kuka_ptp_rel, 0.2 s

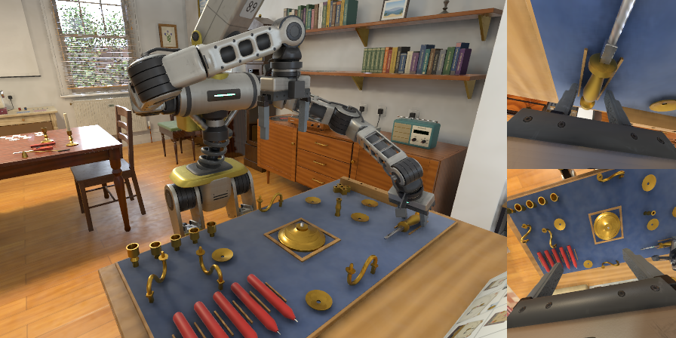R joints 102 14 -76 86 -79 107 -108, 424 -15 1163, 0 0 -100, -5 100 0, 110. L joints 69 30 -87 46 -127 84 -65, 563 400 854, -2 50 -86, -100 -5 0, 50. Torso joints 463. Base. Camera 941 -453 1316, -78 52 -35, 56 83 -1

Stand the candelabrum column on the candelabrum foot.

L: PTP_REL {A1 -0.01, A2 0.03, A3 -0.01, A4 0.05, A5 -0.01, A6 0.00, A7 0.04}
L: GRIP(0.8)
